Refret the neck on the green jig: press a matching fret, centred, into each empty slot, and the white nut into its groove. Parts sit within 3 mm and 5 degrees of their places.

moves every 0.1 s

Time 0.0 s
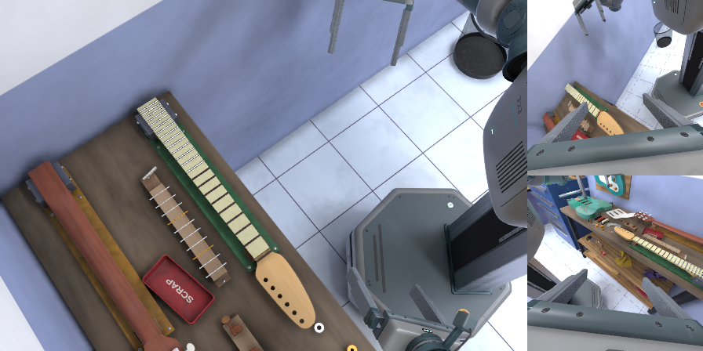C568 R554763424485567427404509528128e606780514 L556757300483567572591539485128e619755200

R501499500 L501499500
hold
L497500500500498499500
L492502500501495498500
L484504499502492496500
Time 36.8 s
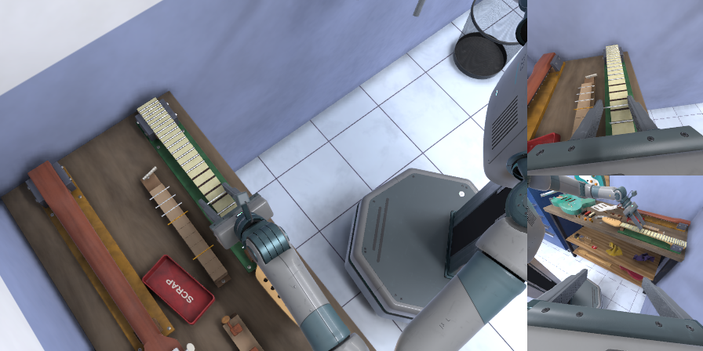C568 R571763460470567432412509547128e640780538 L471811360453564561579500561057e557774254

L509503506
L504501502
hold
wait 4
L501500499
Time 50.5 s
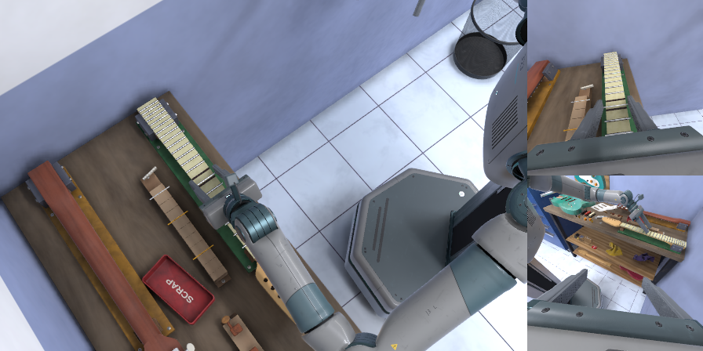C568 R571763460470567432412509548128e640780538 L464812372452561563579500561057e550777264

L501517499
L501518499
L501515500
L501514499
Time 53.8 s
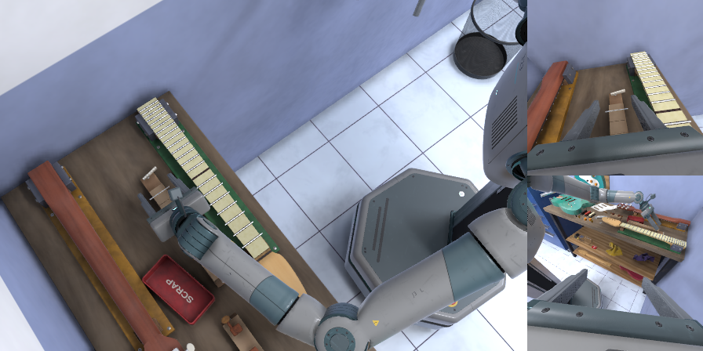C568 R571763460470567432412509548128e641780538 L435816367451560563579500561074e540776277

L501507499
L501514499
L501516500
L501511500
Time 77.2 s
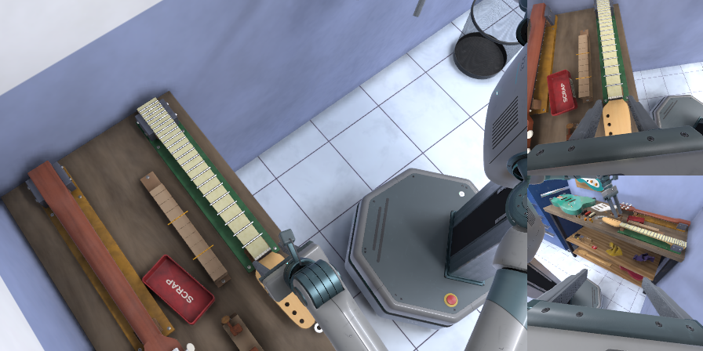C568 R571763460470567432412509547128e640780537 L505801321468585541579500561060e581747228

L510491488515500511500
L510493489513500510500
L507494492510500507500
L505496494507500505500
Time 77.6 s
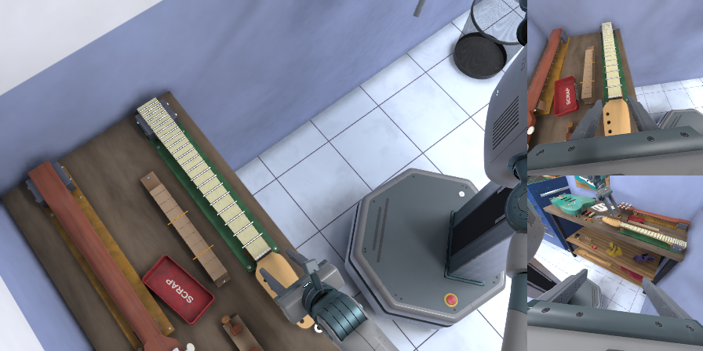C568 R571763460470567432412509548128e640780537 L508798317458573554579500561060e595732222

hold
hold
hold
hold
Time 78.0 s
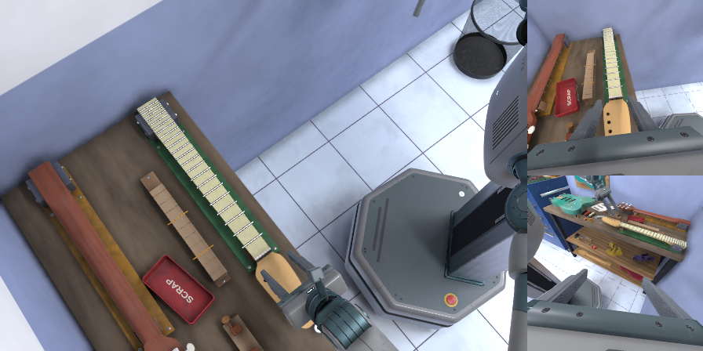C568 R571763460470567432412509548128e640780537 L508798316457571556579500561060e597729222

hold
hold
hold
hold
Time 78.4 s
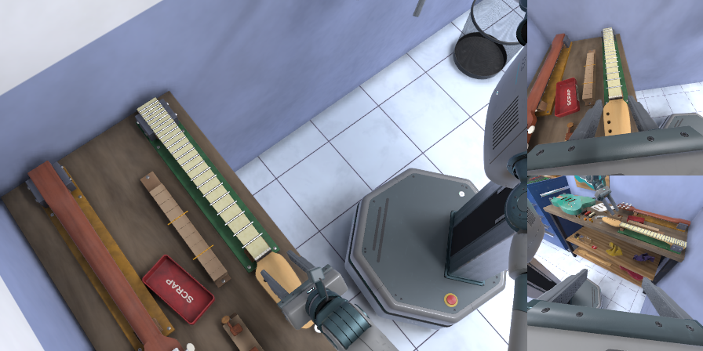C568 R571763460470567432412509548128e640780537 L508798316457571556579500561060e597729221

hold
hold
hold
hold
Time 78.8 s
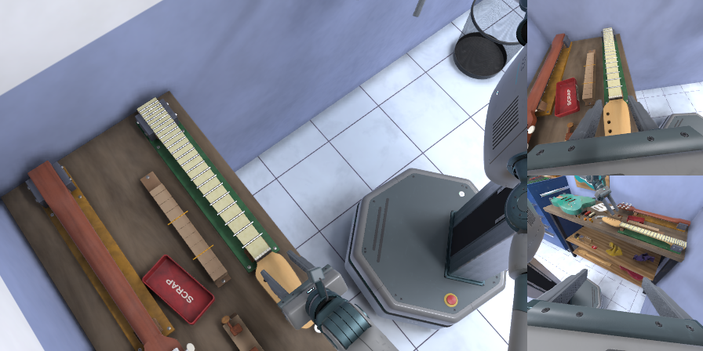C568 R571763460470567432412509548128e640780537 L508798316457571556579500561060e597729221

done
